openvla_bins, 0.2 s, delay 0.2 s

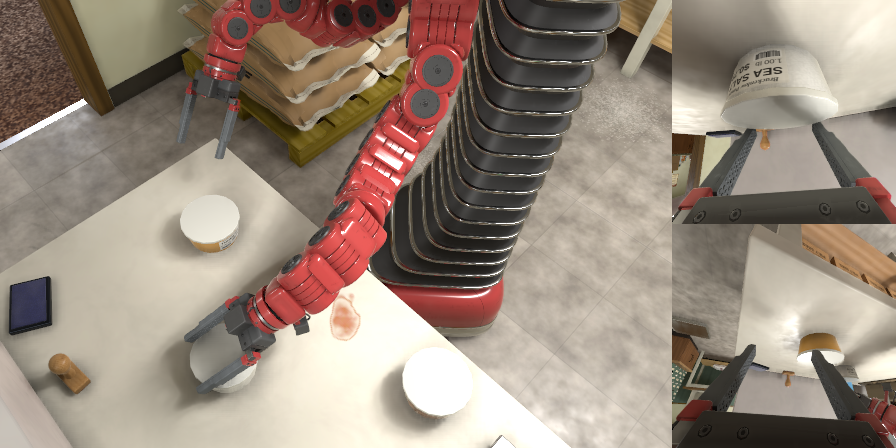R -266 -156 1139, -31 91 26, 89 38 -26, 80. L -218 218 918, -76 57 31, 35 77 -54, 80. Camera 936, 1 -57 -82

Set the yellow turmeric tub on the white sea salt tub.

128 128 128 128 128 128 255 143 117 136 129 130 131 255
